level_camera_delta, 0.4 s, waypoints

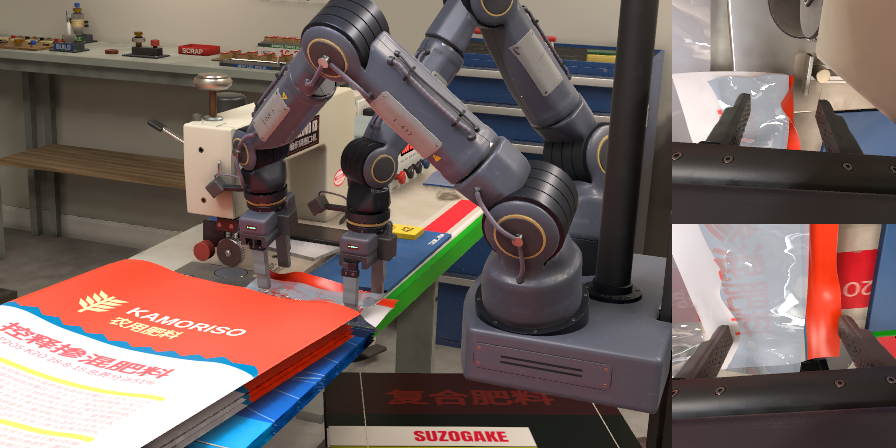R 57 572 1562, 0 100 3, 39 -2 92, 103. L -90 549 1636, 9 98 19, 40 -21 89, 63. Base. Camera 586, 1 28 96, 100 -2 0

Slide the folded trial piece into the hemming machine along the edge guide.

R501492495520501500494 L500502500501500500501 B500500500
